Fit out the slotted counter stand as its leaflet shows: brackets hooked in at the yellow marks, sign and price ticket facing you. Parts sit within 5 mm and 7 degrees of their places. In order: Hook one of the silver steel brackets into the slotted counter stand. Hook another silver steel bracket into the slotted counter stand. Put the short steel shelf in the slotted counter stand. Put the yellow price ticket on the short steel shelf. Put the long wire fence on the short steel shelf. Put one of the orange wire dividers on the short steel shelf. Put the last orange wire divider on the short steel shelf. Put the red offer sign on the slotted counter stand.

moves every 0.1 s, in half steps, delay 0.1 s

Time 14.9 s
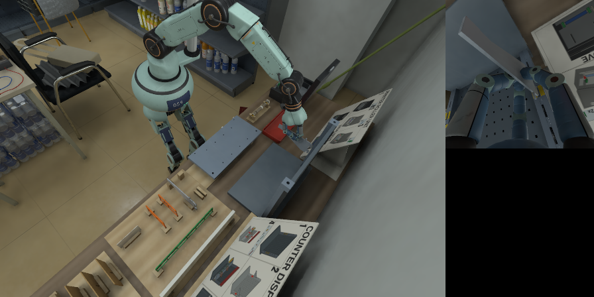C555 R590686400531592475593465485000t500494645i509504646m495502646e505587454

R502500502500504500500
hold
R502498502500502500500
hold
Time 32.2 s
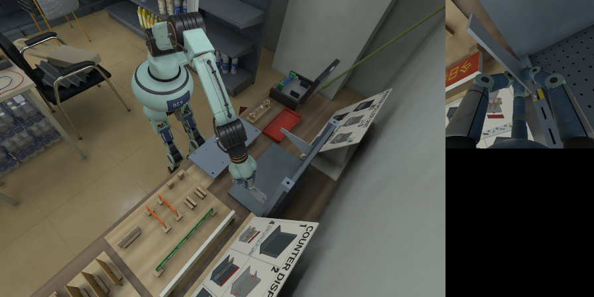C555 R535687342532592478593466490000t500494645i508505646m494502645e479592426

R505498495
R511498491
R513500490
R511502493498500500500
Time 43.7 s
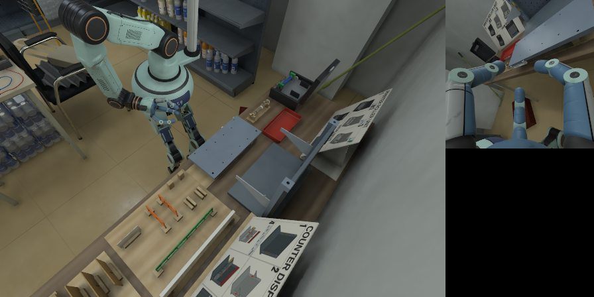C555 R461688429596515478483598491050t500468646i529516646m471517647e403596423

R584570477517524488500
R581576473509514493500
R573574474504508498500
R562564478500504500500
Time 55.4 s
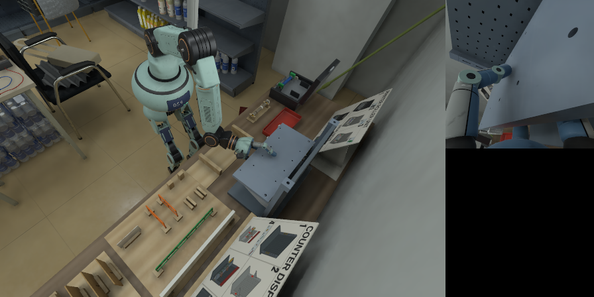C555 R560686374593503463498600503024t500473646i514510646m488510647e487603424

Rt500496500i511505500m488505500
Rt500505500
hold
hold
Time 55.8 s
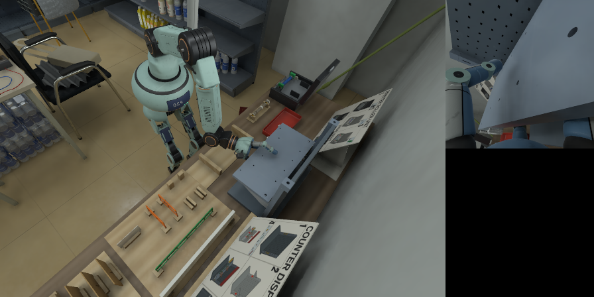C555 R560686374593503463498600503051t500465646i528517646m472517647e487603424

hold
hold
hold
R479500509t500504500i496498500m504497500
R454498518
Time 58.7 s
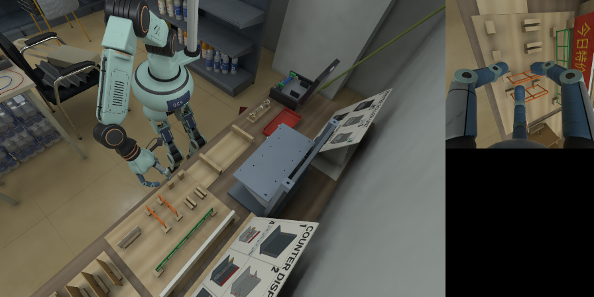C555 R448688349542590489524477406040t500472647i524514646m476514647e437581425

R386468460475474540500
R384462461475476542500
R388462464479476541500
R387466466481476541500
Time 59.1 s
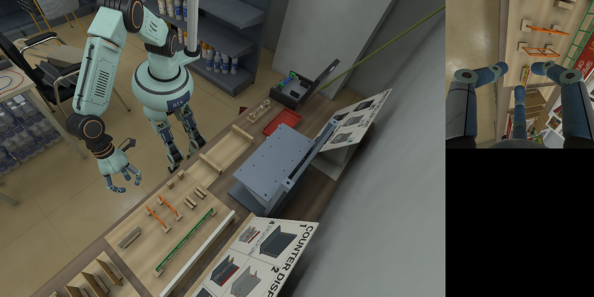C555 R422681340518596478550472418040t500472647i524514646m476514647e432579427

R387484468481478541500
R393506471483478541500
R410542477486482534500
R433572482489486526500
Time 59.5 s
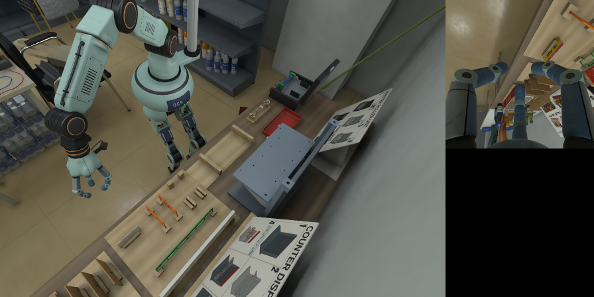C555 R398682333495594467570479431040t500472647i524514646m476514647e427581426

R460588489494492517500
R483588496497498508500
R498572500499500504500
R502550502
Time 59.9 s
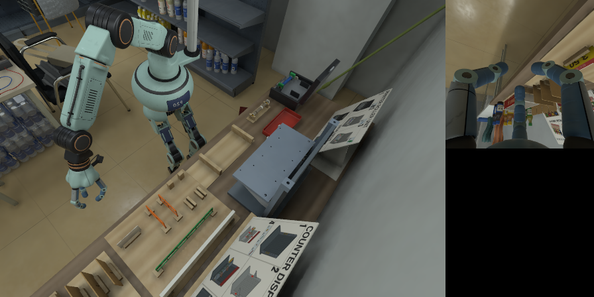C555 R392699332489593464574483435040t500472647i524514646m476514647e424590420

R502526502
hold
hold
R500502500
B501500500
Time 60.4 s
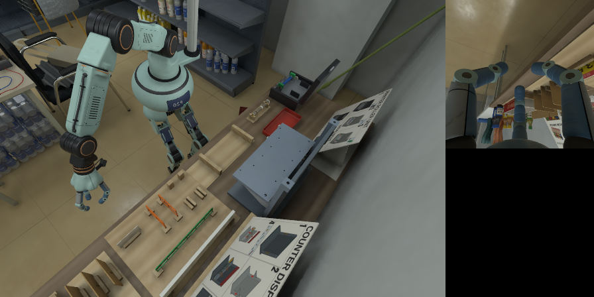C555 R392702332489593464574484435040t500472647i524514646m476514647e424592419

B508502500
B521505500
B535508500
B547511499
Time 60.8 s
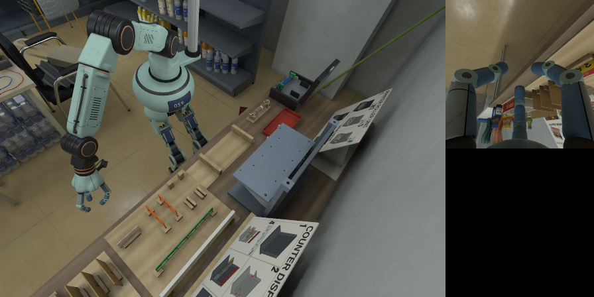C555 R396702329489593464574483435040t500472647i524514646m476514647e431592414

B554512499
R500500500 B557513499
B554512500
B546510500
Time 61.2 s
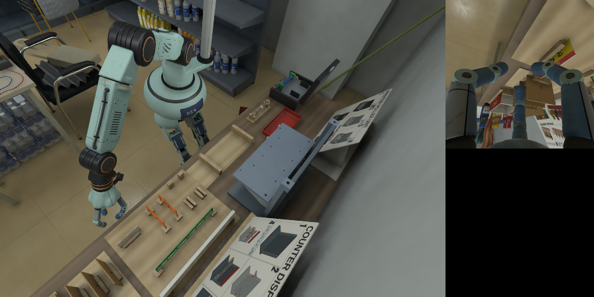C555 R416703314489593464574484435040t500472647i524514646m476514647e450592399

B535508500
B522505499
hold
hold
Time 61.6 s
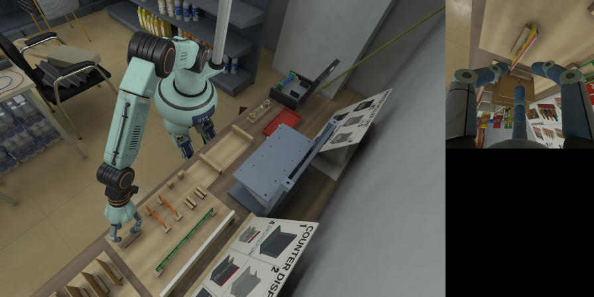C555 R428703305488593464574484434040t500472647i524514646m476514647e459592392

hold
hold
hold
hold
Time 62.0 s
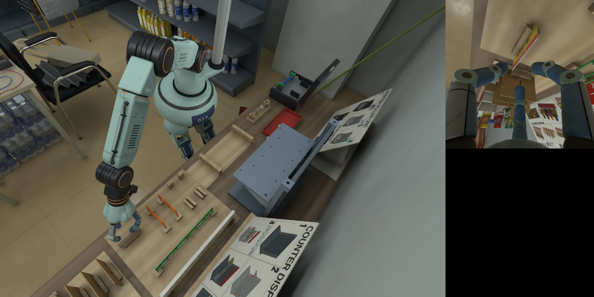C555 R426702306489593464574483434040t500472647i524514646m476514647e458592393

hold
R502522498t500503500i498499500m502499500
R505542495t500505500i496498500m504497500
R505548495t500505500i496498500m504497500
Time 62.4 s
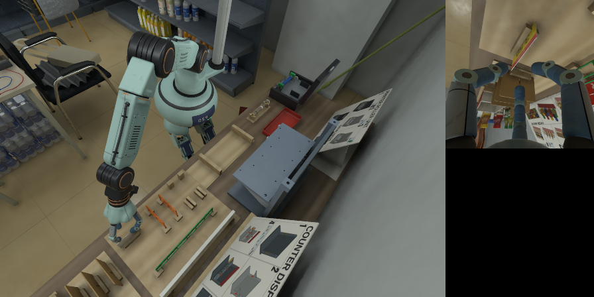C555 R427706305489593464574484434037t500474647i523513646m477514647e458595391

R502540498t500505500i496498500m504497500
R500532500t500505500i496497500m505498500
R500526500t500505500i496497500m505498500
R502514500t500505500i496497500m505498500
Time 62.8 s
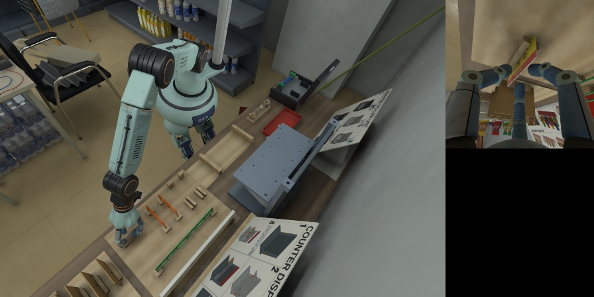C555 R427714305489593464574484434025t500480647i518511647m482510647e458599388

Rt500505500i496498500m505497500
R500500500t500505500i496498500m505497500
Rt500505500i496498500m505497500
Rt500505500i496498500m505497500
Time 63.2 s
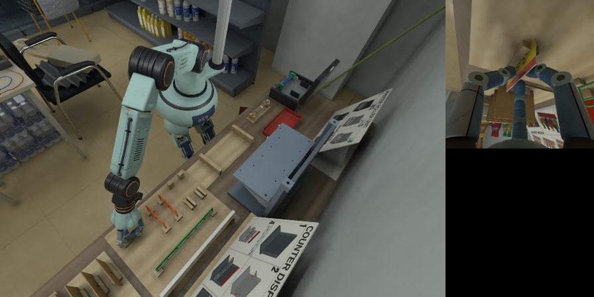C555 R427715305489593464574483434013t500487647i514508647m488507647e458599388

Rt500505500i496497500m505497500
Rt500505500i496497500m505497500
Rt500500499i495497500m506496499
Rt500502499i499499499m502497498
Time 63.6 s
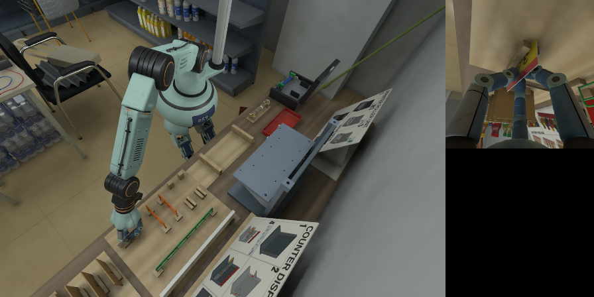C555 R427715305489593464574483434004t500491648i510505647m492506648e458599388

Rt500513493i487493491m513491490
Rt500522487i476486481m524485479
Rt500527481i470483473m531481471
Rt500526482
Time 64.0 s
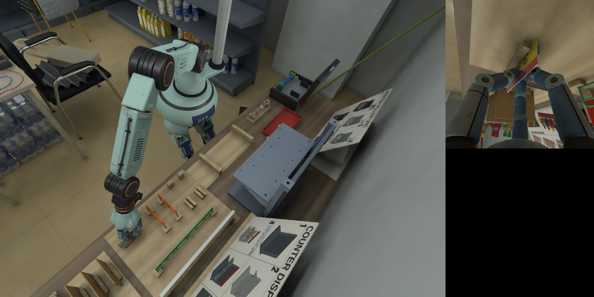C555 R427715305489593464574484434000t500493646i506504645m496504646e458599388

R500498500
R500488500m529481472
R500474500
R500464500
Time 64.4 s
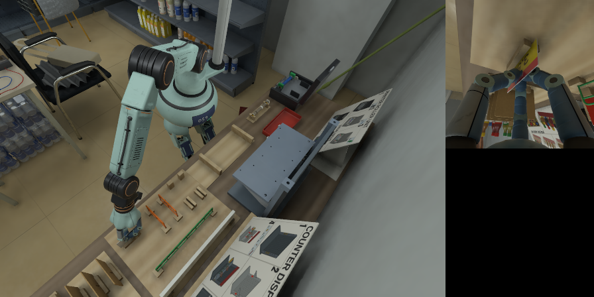C555 R427713305489593464574484434000t500493646i506504645m496504645e458598389

R500458500
R500462502
R500468500
R500482500
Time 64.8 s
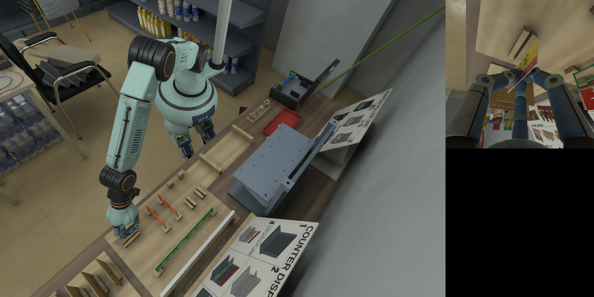C555 R427704305489593464574483434000t500493646i506504645m496504645e459593392

hold
hold
hold
R500476502
R505450505
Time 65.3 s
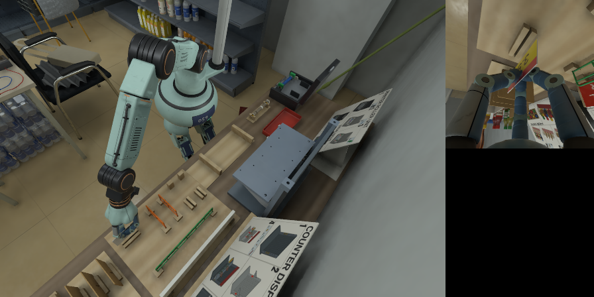C555 R427703305489593464574484434000t500493646i506504645m496504645e459591393

R522434517
R542430529
R564442544502500502500
R578462556
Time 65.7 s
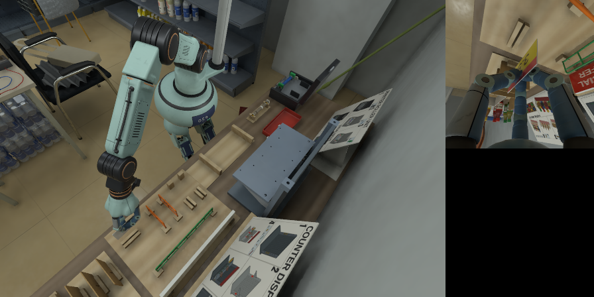C555 R434689310488592464574484434000t500493646i506504645m496504645e466579401

R585476562502500502500
R587482563
R589484565
R589484563502500500500
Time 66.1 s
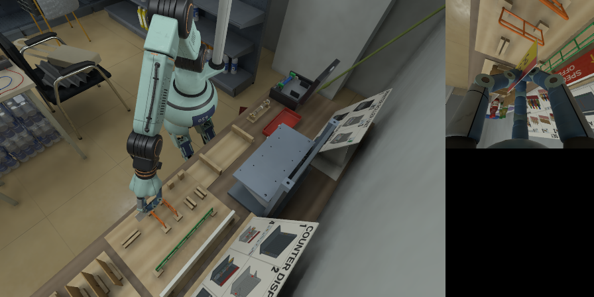C555 R452683323487592464574485434000t500493646i506504645m496504645e476568412

R591482563
R589482563504502501500
R589484565
R589484563
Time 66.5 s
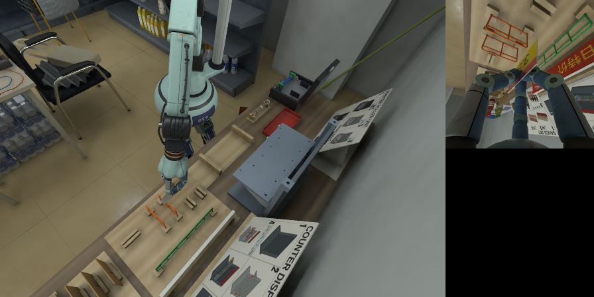C555 R472679337486593465574487434000t500493646i506504645m496504645e485561423

R589484563502500500500
R589482565
R589484565
R589484565
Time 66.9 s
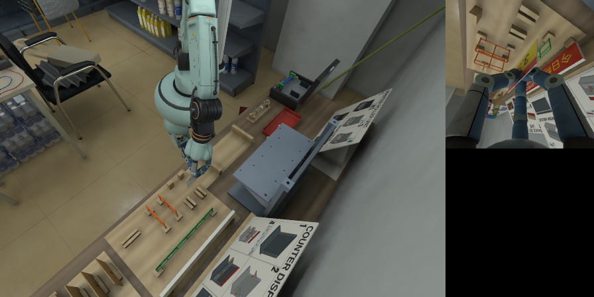C555 R491675351485593466573487433000t500493646i506504645m496504645e490556435

R589484565
R587484563
R589484563
R591484565504502499500
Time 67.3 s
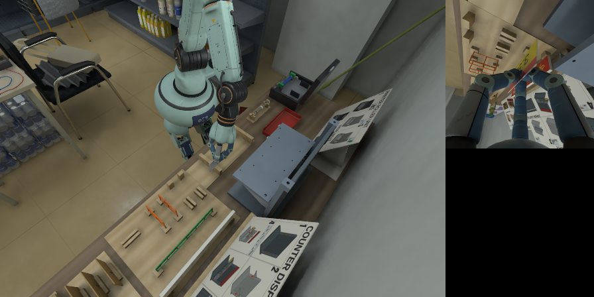C555 R510672365485592465573487433000t500493646i506504645m496504645e493553444

R591484565
R589484563
R589482565
R589482565
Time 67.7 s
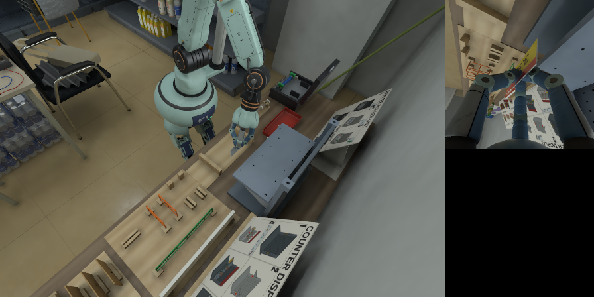C555 R529668380484593466573488433000t500493646i506504645m496504645e495552449

R589484563504500499500
R589486563504500501500
R591484565506500503500
R589486563506500503500
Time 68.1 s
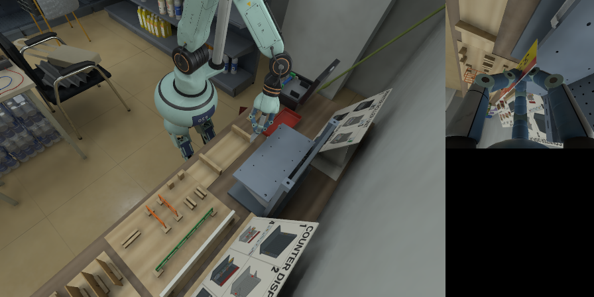C555 R548664393483593467573489432000t500493646i506504645m496504645e501553450

R582502558506500503500
R569518548
R542532527
R516536512
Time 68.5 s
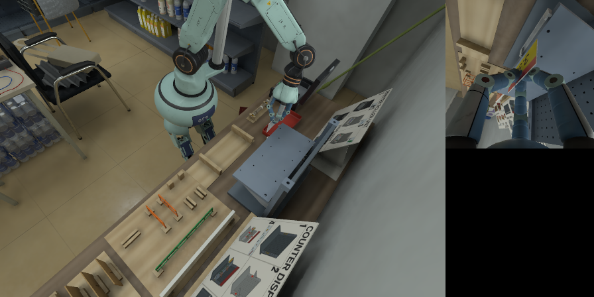C555 R564665405481593469573493432000t500493646i506504645m496504645e511557449

R502524502
R500508500
hold
hold
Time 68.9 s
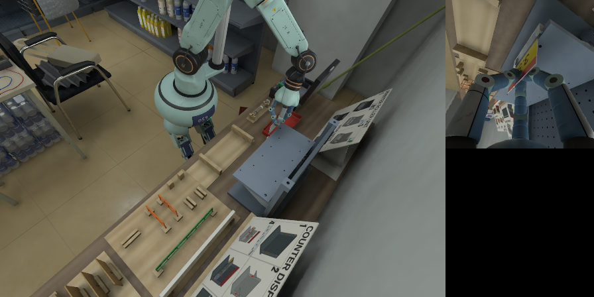C555 R565669406481593470573493432000t500493646i506504645m496504645e513558449

R502506498502502502500
R503510496504502503500
R503512496502502504500
R501512496502502504500
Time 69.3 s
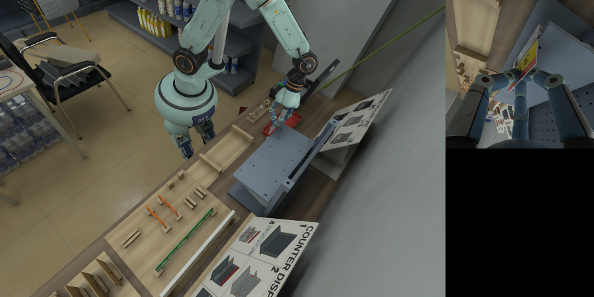C555 R566671405479594472572496431000t500493646i506504645m496504645e515559448

hold
hold
hold
R500504500
R502508500
